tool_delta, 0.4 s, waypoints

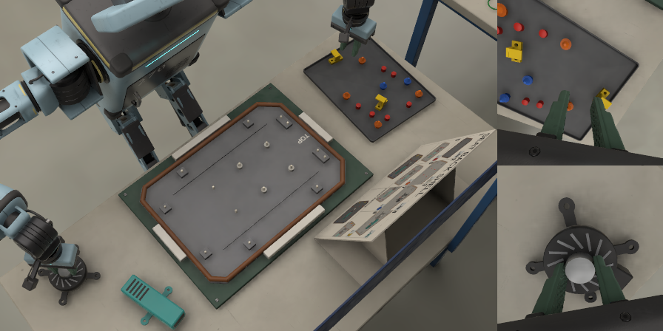R -497 1402 490, 0 100 -1, -100 0 8, 34. L 245 1300 1092, 1 100 0, -79 1 61, 28. Base. Camera 1438, -2 87 49, 100 3 0

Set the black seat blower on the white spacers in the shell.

R489483439500499494466 L500500500 B500500500
